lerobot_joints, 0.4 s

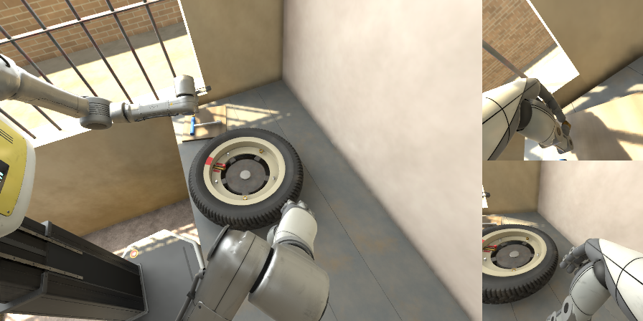R joints 16 39 -2 116 66 -85 8, 568 -288 256, -17 30 -94, 87 50 0, 80, tips 11 2 134, 25 99 135, 7 99 135, -11 100 131. L joints 13 25 -18 84 -8 -98 103, 547 460 36, 0 0 -100, -5 -100 0, 0, tips 18 -40 122, 19 -63 124, 7 -48 70, -11 -45 62. Torso joints 886. Base. Camera 481 -449 768, 15 58 -80, 91 -40 -12
{"right_j1.pos": 16.2, "right_j2.pos": 39.1, "right_j3.pos": -2.4, "right_j4.pos": 116.2, "right_j5.pos": 66.2, "right_j6.pos": -85.0, "right_j7.pos": 8.0, "right_grip.pos": 78, "right_thumb_x.pos": 10.7, "right_thumb_y.pos": 2.4, "right_thumb_z.pos": 133.9, "right_index_x.pos": 25.0, "right_index_y.pos": 98.9, "right_index_z.pos": 135.2, "right_middle_x.pos": 6.6, "right_middle_y.pos": 99.0, "right_middle_z.pos": 135.2, "right_ring_x.pos": -11.3, "right_ring_y.pos": 99.7, "right_ring_z.pos": 131.1, "left_j1.pos": 12.7, "left_j2.pos": 25.1, "left_j3.pos": -18.3, "left_j4.pos": 84.2, "left_j5.pos": -8.4, "left_j6.pos": -97.8, "left_j7.pos": 102.6, "left_grip.pos": 0, "left_thumb_x.pos": 18.0, "left_thumb_y.pos": -40.5, "left_thumb_z.pos": 122.5, "left_index_x.pos": 19.1, "left_index_y.pos": -63.1, "left_index_z.pos": 123.8, "left_middle_x.pos": 6.5, "left_middle_y.pos": -48.0, "left_middle_z.pos": 69.8, "left_ring_x.pos": -10.7, "left_ring_y.pos": -45.3, "left_ring_z.pos": 61.8, "t1.pos": 886.1, "forward.pos": 0.0, "left.pos": 0.0, "turn_left.pos": 0.0}

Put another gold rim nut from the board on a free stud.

{"right_j1.pos": 16.2, "right_j2.pos": 39.1, "right_j3.pos": -2.4, "right_j4.pos": 116.2, "right_j5.pos": 66.1, "right_j6.pos": -84.9, "right_j7.pos": 8.0, "right_grip.pos": 77, "right_thumb_x.pos": 10.9, "right_thumb_y.pos": 3.1, "right_thumb_z.pos": 134.0, "right_index_x.pos": 24.9, "right_index_y.pos": 98.5, "right_index_z.pos": 135.4, "right_middle_x.pos": 6.5, "right_middle_y.pos": 98.6, "right_middle_z.pos": 135.3, "right_ring_x.pos": -11.3, "right_ring_y.pos": 100.2, "right_ring_z.pos": 131.1, "left_j1.pos": 10.4, "left_j2.pos": 31.3, "left_j3.pos": -20.9, "left_j4.pos": 102.5, "left_j5.pos": -4.6, "left_j6.pos": -99.8, "left_j7.pos": 87.8, "left_grip.pos": 0, "left_thumb_x.pos": 18.3, "left_thumb_y.pos": -44.5, "left_thumb_z.pos": 120.4, "left_index_x.pos": 19.7, "left_index_y.pos": -58.6, "left_index_z.pos": 121.9, "left_middle_x.pos": 6.5, "left_middle_y.pos": -47.9, "left_middle_z.pos": 69.8, "left_ring_x.pos": -10.7, "left_ring_y.pos": -45.2, "left_ring_z.pos": 61.8, "t1.pos": 886.5, "forward.pos": 0.0, "left.pos": 0.0, "turn_left.pos": 0.0}
